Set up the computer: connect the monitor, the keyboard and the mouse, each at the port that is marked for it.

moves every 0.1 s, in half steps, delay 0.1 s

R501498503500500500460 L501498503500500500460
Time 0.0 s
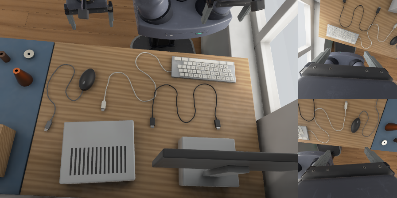C568 R467659375500600500401500486110e487592450 L569639370500600500401500486110e616592432

R514510489496502500460 L505518489496500500460
R531528469491502500460 L514546467489500499460
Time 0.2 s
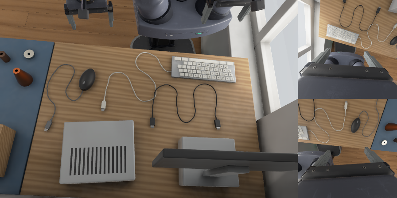C568 R468659374500600499401500487110e487592450 L569641369500600499401500486103e616592431

R547544452487504500500 L522570448485502499460
R556552443485506499500 L522582439483502498460
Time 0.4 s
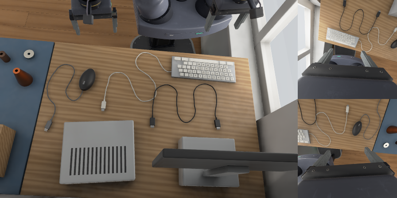C568 R471663370500600496401499488103e487592449 L571646365501600495401500486081e617592431

R561558437483506498460 L524590436481502497466
R561556437483504498460 L524588436481502497500
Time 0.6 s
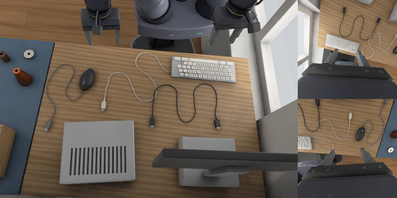C568 R478669364500600490400499490074e486592446 L573656358502599489401500487053e617592429

R561558437482504500473 L524590434480502499500
R560556439482506500500 L524588436480502499500
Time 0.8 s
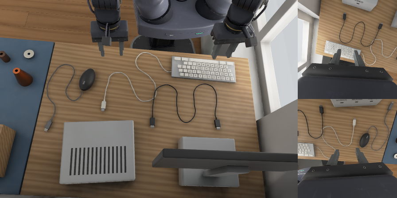C568 R486677355500599483400499492040e484593439 L576668348502598480401500488040e616594425

R561558437480506499500 L526590435480500499500
R561556437480506499500 L524588434480500499500
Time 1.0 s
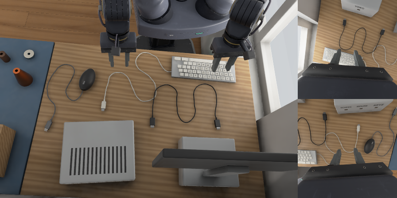C568 R491682349500598478400499494040e483593436 L578676343503597475401500489040e615595423

R559556436483506498500 L524586434480502499500
R561556437483504498500 L524588434480502499500
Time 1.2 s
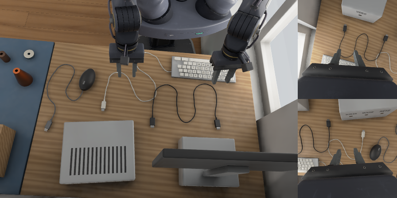C568 R499690340500595470400499497040e482596424 L582688334503594467401500489040e613598416

R558556438482504500500 L524588436481502497500
R561556437482506500500 L523588433481502497500
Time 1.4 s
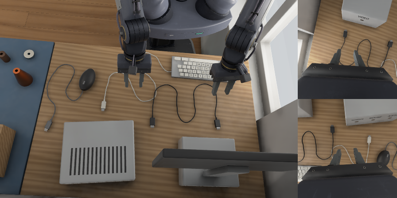C568 R504695335500594466400499498040e483596420 L584695328504593462401500490040e612600413

R557556437483506498500 L519580436485500499500
R556560434483504498500 L519576440489500499500
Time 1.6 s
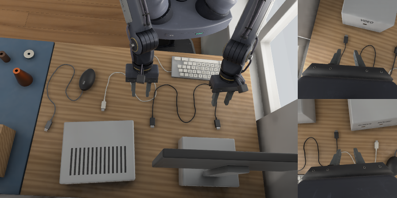C568 R512703326499591459400500501040e487600406 L586707319504590456400500490040e607607403

R548556441487504500500 L515558454
R540552448 L512540468497500501500
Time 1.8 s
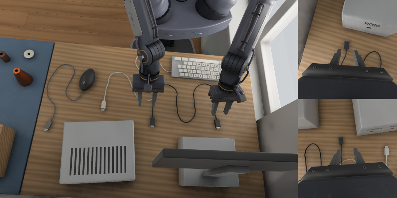C568 R517710319499589454400500503040e493603397 L588714313505589454400500491040e605612398

R527540460 L505520482
R516528472497500501500
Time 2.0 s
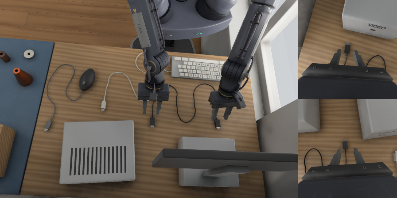C568 R520714315499589454400500503040e495605394 L589717311504589454400500491040e605613396

R509514487
hold
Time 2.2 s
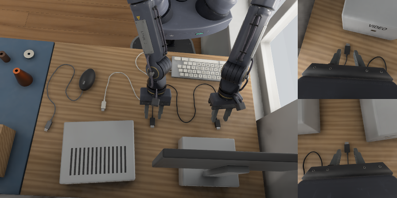C568 R521717313499588453400500503040e499608389 L589717311504588454400500491040e605614395

hold
hold
hold
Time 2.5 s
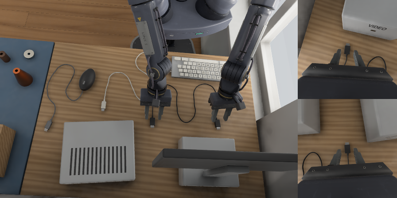C568 R521717313499588453400500503040e499608389 L589717311504588453400500491040e605614395

hold
L503498504
R501498503
hold
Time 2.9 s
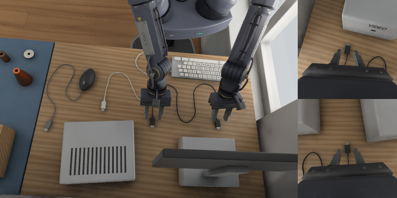C568 R521717313499588453400500503040e499608389 L589717311504588453400500491040e605614395

hold
R502516496500502500500 L500516496500504500500
R502534492 L500534491500508500500
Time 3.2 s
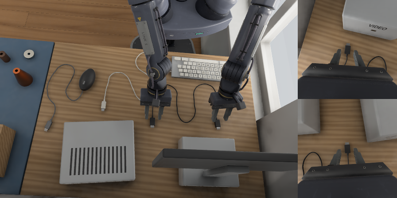C568 R521717312499588453400500503040e500609388 L589717311504588453400500491040e605615394

R502534492500502500500 L502536492500506500500
R502524496 L502524496
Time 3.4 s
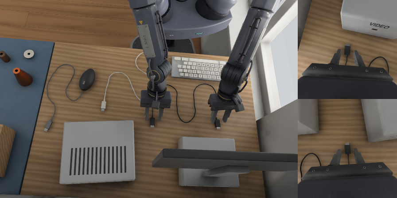C568 R522721312498588453400500504040e501610386 L589721310503589454400500493040e605616393

R499512502 L502510501
L502506501
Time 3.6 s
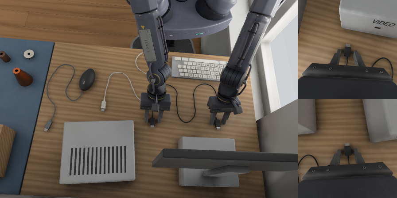C568 R522723311498588453400500504040e503611384 L589723309502588453400500494040e605618391

hold
hold
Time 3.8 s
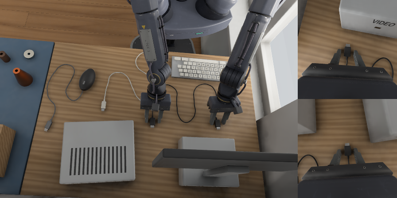C568 R522723311498588453400500504040e503611384 L589723309503588453400500494040e605618391

R499502502502500501460 L502502501500500500460
R499498502 L502498501
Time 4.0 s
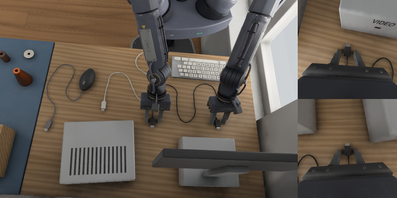C568 R522723311498588453400500504040e503611384 L589723309503588453400500494040e605618391

R499498502500500500500
hold
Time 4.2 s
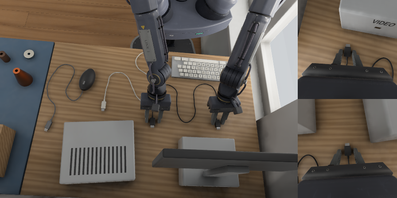C568 R522723311498588453400500504032e502611385 L589723309503588453400500495023e605618392

hold
hold
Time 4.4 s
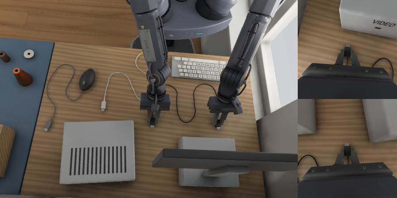C568 R521723311498588453400500504020e502611385 L589723309503588453400500494020e605618392

hold
hold
R486474506500498500500 L482468495500506500500
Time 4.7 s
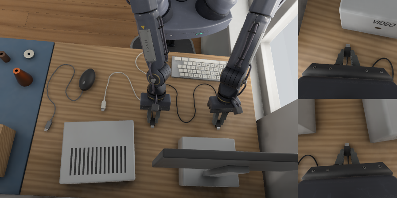C568 R522723311498588453400500504020e503611385 L589723309503588453400500494020e605618392

R469450513500496500500 L461440489500510500500
R444450523500494500500 L438446480500512500500
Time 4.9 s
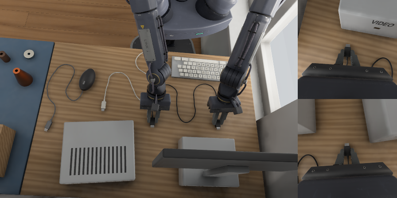C568 R519720311498588453400500503020e497609389 L586719308501588453400500497020e606616393

R425466529500494500500 L428470470500512500500
R415482531500494500500 L444490469
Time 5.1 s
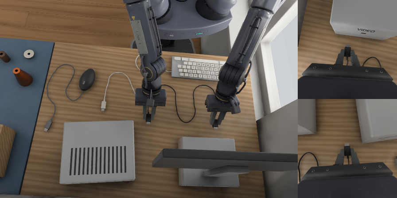C568 R512715314499588453400500501020e490607394 L579714305499588453400500502020e604618392

R414490528500494500500 L468498475
R421494518500496500500 L484500487
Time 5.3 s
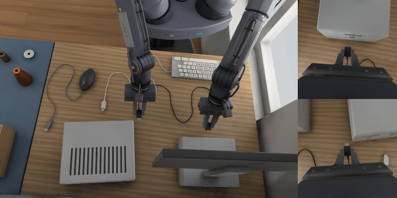C568 R503713317501588453400500499020e483606399 L573714302499589454400500503020e602621390

R436498506500496500500 L496498498
R456500494
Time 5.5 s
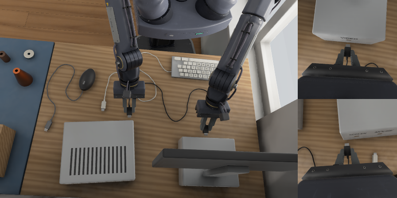C568 R495713319501588453400500497020e478607401 L572714301499588453400500504020e601621389

R476500486
R492500489
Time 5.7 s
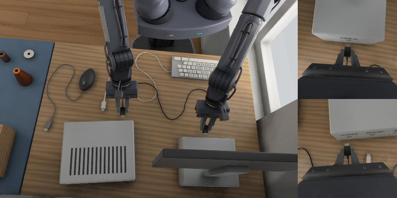C568 R491713318502588453400500496020e477608401 L572714301499588453400500504020e601621390

hold
hold
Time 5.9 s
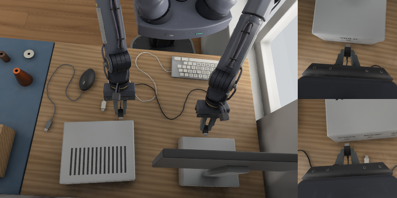C568 R490714316502588453400500496020e476608400 L572714301499588453400500504020e601621390

hold
hold
R500498491
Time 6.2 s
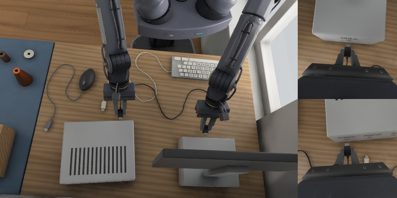C568 R490714316502588453400500496020e476608400 L572714301499588453400500503020e601621390

R500498482
R501498480e490514488
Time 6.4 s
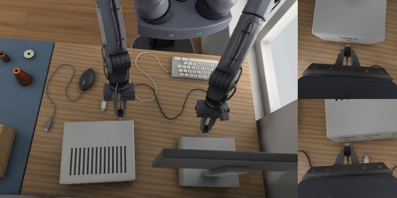C568 R489714315502588453400500496020e476609399 L572714301499588453400500503020e601621390

R502496483
R501498485
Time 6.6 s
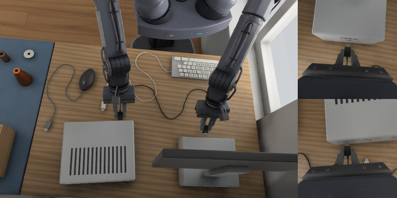C568 R489714313502588453400500496020e475611398 L572714301499588453400500503020e601621390

R501498485
R503498481
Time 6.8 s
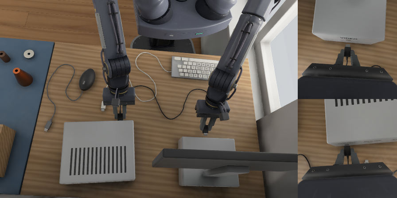C568 R489714312502589454400500496020e475611397 L572713301499588453400500504020e601621390

R503498477
R502498483
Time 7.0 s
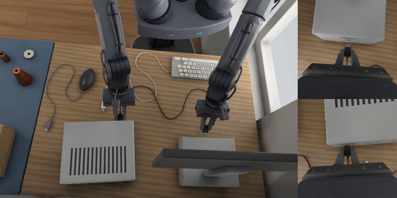C568 R489714311502589454400500496020e475612397 L572713301499588453400500504020e601621389

hold
hold
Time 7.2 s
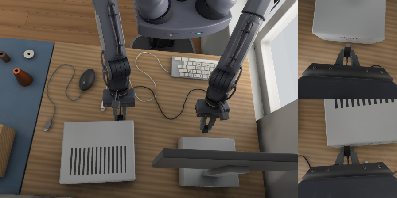C568 R489714311502589455400500496020e475612397 L572713301499588453400500504020e601621389

R502498496 L500500491
R501498507 L500500482499502502500
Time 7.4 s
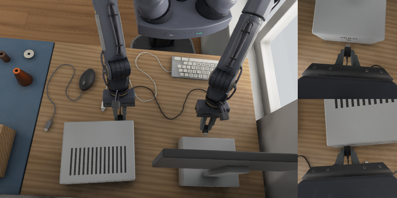C568 R489714311502589454400500496020e475612397 L572714301499588453400500504020e601622389

L501500480
R503498508 L501496485
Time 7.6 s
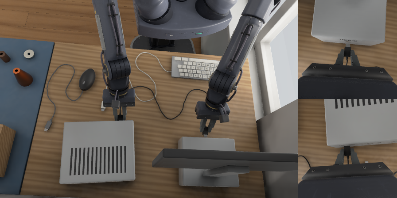C568 R489714311502588453400500496020e475611397 L572714298498588453400500504020e602624388

L499496488
L501498485
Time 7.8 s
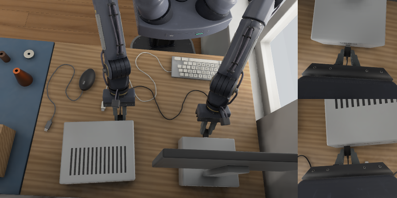C568 R489714311502588453400500496020e475611397 L572714297498589454400500504020e602625387

L502498479
L501498476
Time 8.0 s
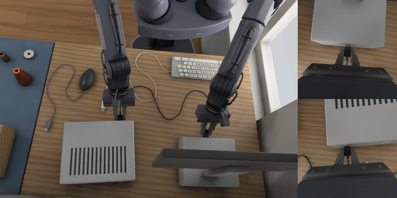C568 R489714311502588452400500496020e475611397 L572714296498589454400500504020e602626386

L501498480496500500500
hold
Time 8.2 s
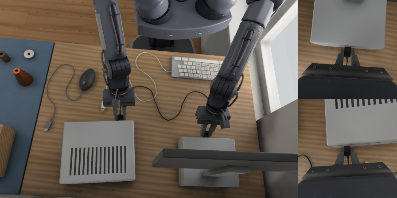C568 R489714311502588452400500496020e475611397 L572714295498589455400500504020e602627386

hold
R502498505502500501515 L502498496
L504498506
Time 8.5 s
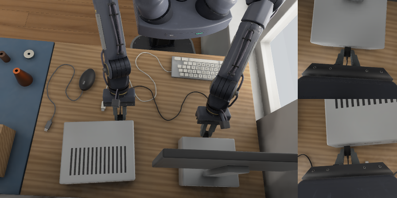C568 R489714311502588453400500496020e475611397 L572714295498589455400500504020e602626386

L503498508
R501498503
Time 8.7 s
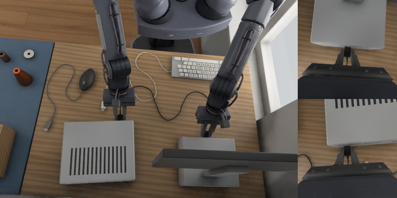C568 R489714311501588453400500496021e475611397 L572714295498588453400500504020e602625387

hold
hold
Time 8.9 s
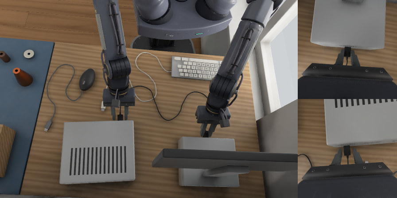C568 R489714311501588453400500497035e475611397 L572714295498588453400500504020e602625387

R501496503
hold
hold
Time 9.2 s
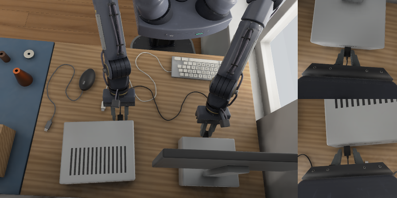C568 R489714311501588453400500496035e475611397 L572714295498588453400500504020e602625387

hold
R495468520500504500505 L502498505500500500515
R483442538500510500500
